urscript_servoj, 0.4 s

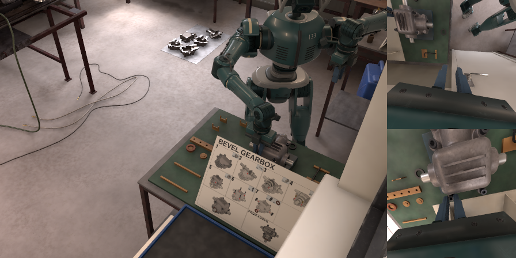R joints 97 27 -100 58 -81 88 -113, 600 -219 1014, -1 0 -100, 59 81 -1, 12. L joints 135 20 -107 78 -49 99 -81, 448 81 1259, 0 -1 -100, -70 71 -1, 22. Torso joints 427. Base. Camera 1663 -472 2157, -72 0 -69, 1 100 -1
servoj([1.6909, 0.4735, -1.7458, 1.0182, -1.4164, 1.5350, -1.9777]) # right
rq_move(227) # right
servoj([2.3494, 0.3420, -1.8669, 1.3557, -0.8599, 1.7219, -1.4058]) # left
rq_move(204) # left
set_torso([0.427])
set_base([0.000, 0.000, 0.0000])

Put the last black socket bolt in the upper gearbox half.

servoj([1.6912, 0.4729, -1.7453, 1.0208, -1.4166, 1.5348, -1.9744]) # right
rq_move(192) # right
set_base([0.000, 0.000, 0.0001])
